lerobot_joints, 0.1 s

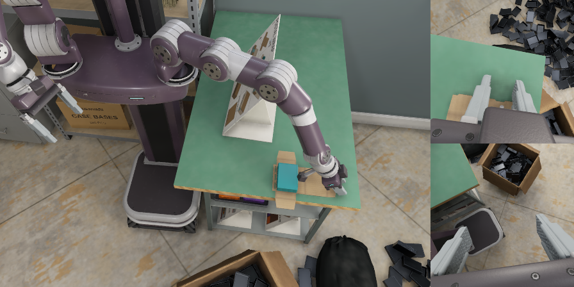R joints -9 -1 -1 138 39 37 88, 332 -59 365, 15 41 -90, 95 -33 1, 94. L joints 66 88 -9 72 80 -12 -61, 265 755 18, 2 55 -83, 100 -4 0, 34. Torso joints 796. Base. Camera 814 402 1035, -56 -8 -83, -10 99 -2
{"right_j1.pos": -9.0, "right_j2.pos": -0.6, "right_j3.pos": -1.0, "right_j4.pos": 137.9, "right_j5.pos": 39.0, "right_j6.pos": 37.1, "right_j7.pos": 87.7, "right_grip.pos": 100, "left_j1.pos": 65.7, "left_j2.pos": 87.6, "left_j3.pos": -8.9, "left_j4.pos": 71.7, "left_j5.pos": 79.9, "left_j6.pos": -12.2, "left_j7.pos": -61.2, "left_grip.pos": 36, "t1.pos": 796.3, "forward.pos": 0.0, "left.pos": 0.0, "turn_left.pos": 0.0}

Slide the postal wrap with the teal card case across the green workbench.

{"right_j1.pos": -8.9, "right_j2.pos": -0.6, "right_j3.pos": -1.1, "right_j4.pos": 137.8, "right_j5.pos": 38.9, "right_j6.pos": 37.2, "right_j7.pos": 87.6, "right_grip.pos": 100, "left_j1.pos": 65.1, "left_j2.pos": 84.4, "left_j3.pos": -5.1, "left_j4.pos": 74.7, "left_j5.pos": 66.6, "left_j6.pos": -13.3, "left_j7.pos": -47.3, "left_grip.pos": 36, "t1.pos": 796.1, "forward.pos": 0.0, "left.pos": 0.1, "turn_left.pos": 0.0}
